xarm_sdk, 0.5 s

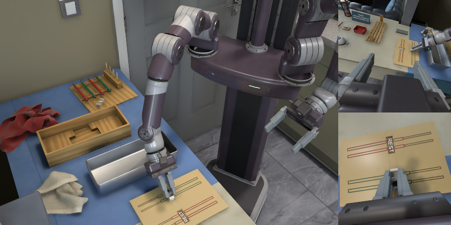R 565 -51 33, 29 51 -81, 87 -49 0, 17. L 383 231 276, 79 -40 -47, -44 -90 2, 94. Base. Camera 1156 295 971, -66 -38 -65, -50 86 0
right.set_servo_cartesian([565.1, -51.1, 32.6, 179.9, -35.8, 60.4])
right.set_gripper_position(153)
left.set_servo_cartesian([382.9, 231.5, 275.8, 177.7, -62.1, -24.0])
left.set_gripper_position(850)
base.move(0.0, 0.0, 0.0)

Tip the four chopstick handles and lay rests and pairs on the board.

right.set_servo_cartesian([565.0, -51.1, 29.0, 179.9, -35.8, 60.4])
right.set_gripper_position(1)
left.set_servo_cartesian([382.7, 231.4, 275.9, 177.8, -62.1, -24.1])
